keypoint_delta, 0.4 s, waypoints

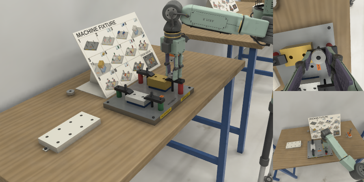R 117 477 1079, 0 100 0, 68 0 -73, 34. Base. Camera 581, -3 45 89, 100 6 0

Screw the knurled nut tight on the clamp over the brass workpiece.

R500500499524500507477500491 B500500500
